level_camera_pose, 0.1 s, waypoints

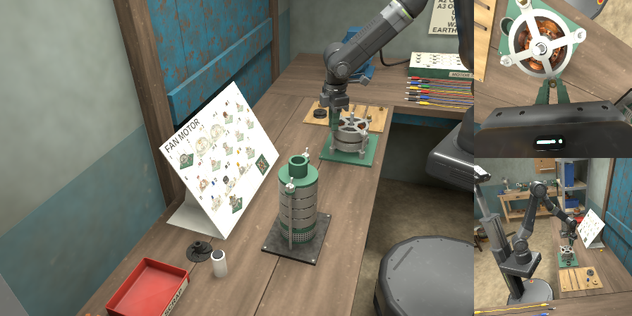R 261 605 1051, 1 100 0, 14 0 -99, 14. Base. Camera 726, -5 56 83, 100 9 0
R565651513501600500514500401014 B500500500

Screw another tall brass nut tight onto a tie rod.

R565651513500600500514500401024 B500499500
